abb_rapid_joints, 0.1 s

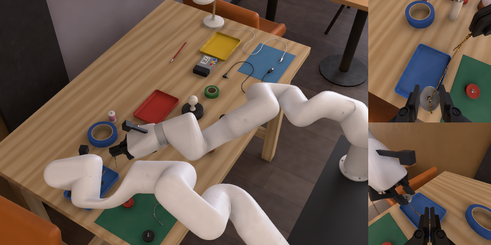R joints 35 63 15 55 37 -10 -48, 753 202 147, 72 60 -35, 64 -77 0, 2. L joints -170 -55 140 55 63 80 -94, 781 334 104, 20 -45 -87, -91 -41 0, 35. Camera 67 840 1293, 37 -56 -74, -85 -53 -2
T_ROB_R: MoveAbsJ [35.1,63.3,14.7,55.1,37.4,-10.3,-48.4], vmax, fine, tool0;
T_ROB_R: g_MoveTo 1.7;
T_ROB_L: MoveAbsJ [-169.7,-55.2,139.8,55.0,62.7,79.7,-93.5], vmax, fine, tool0;
T_ROB_L: g_MoveTo 35.1;

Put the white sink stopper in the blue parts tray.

T_ROB_R: MoveAbsJ [36.8,69.5,13.9,47.2,35.9,-10.2,-47.4], vmax, fine, tool0;
T_ROB_R: g_MoveTo 0.0;
T_ROB_L: MoveAbsJ [-173.9,-61.6,138.1,45.8,66.5,84.8,-97.1], vmax, fine, tool0;
T_ROB_L: g_MoveTo 32.4;
